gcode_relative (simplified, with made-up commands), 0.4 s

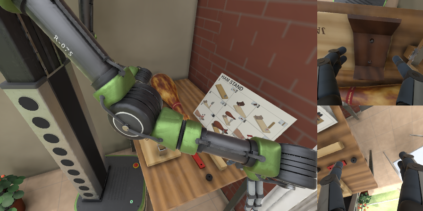R 606 -309 136, 0 0 -100, 7 -100 0, 126, tips 0 -75 146, 12 74 147, -12 74 147. L 238 210 68, 0 0 -100, -32 95 0, 108, tips 0 63 145, 12 -62 146, -12 -63 146. Base. Camera 336 -552 646, 0 79 -61, 100 -1 0

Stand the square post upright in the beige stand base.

T2 G91 G1 X23.3 Y0.4 Z49.7 A4.6 B4.3 C-24.1 S117.3
T2 M100 (thumb) 0.0 4.5 0.1
T2 M100 (index) 0.0 -4.2 0.0
T2 M100 (middle) 0.0 -3.7 -0.1
